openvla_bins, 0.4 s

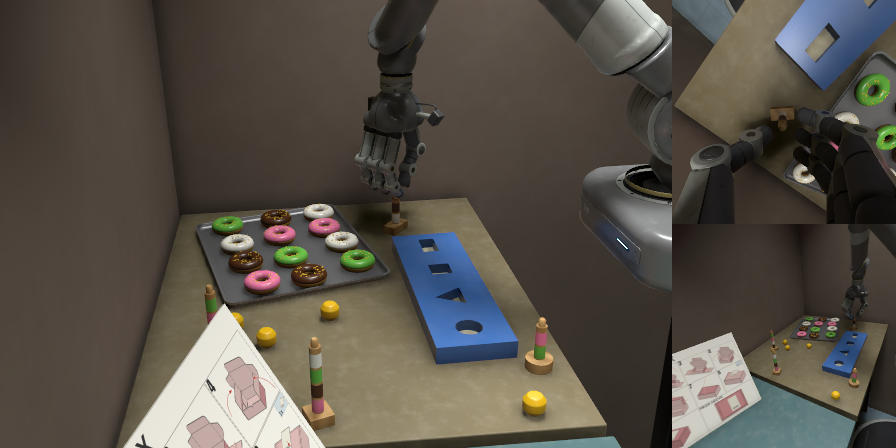R 114 -85 1472, 2 92 39, -71 29 -65, 30, tips 0 -28 176, 30 25 178, 0 25 178, -30 25 178. Camera 629, -3 -91 -40

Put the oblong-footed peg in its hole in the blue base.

129 144 136 128 128 128 50 128 128 128 128 128 128 128 128 128 128 128 128
